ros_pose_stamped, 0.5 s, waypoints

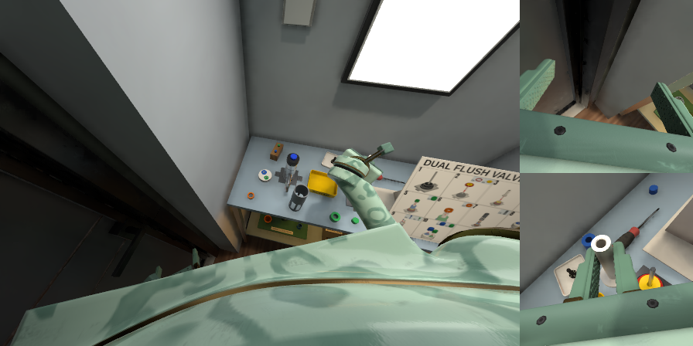R 352 -438 204, 37 -78 -50, -90 -43 -1, 17. L 210 241 24, 76 20 -61, 25 -97 0, 110. Base. Camera 92 -15 671, 53 -11 -84, -21 -98 0
right_pose: {position: {x: 0.3519, y: -0.4377, z: 0.2044}, orientation: {x: 0.731, y: -0.465, z: 0.424, w: 0.263}}
right_gripper: {position: 0.0168}
left_pose: {position: {x: 0.2105, y: 0.2414, z: 0.0237}, orientation: {x: -0.891, y: -0.114, z: -0.436, w: 0.058}}
left_gripper: {position: 0.1100}
base: {forward: 0.0000, left: 0.0000, turn_left: 0.000}

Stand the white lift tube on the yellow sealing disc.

right_pose: {position: {x: 0.3057, y: -0.4668, z: 0.1876}, orientation: {x: 0.727, y: -0.474, z: 0.416, w: 0.272}}
right_gripper: {position: 0.0110}
left_pose: {position: {x: 0.2108, y: 0.2415, z: 0.0236}, orientation: {x: -0.891, y: -0.114, z: -0.436, w: 0.058}}
base: {forward: 0.0001, left: -0.0001, turn_left: 0.000}
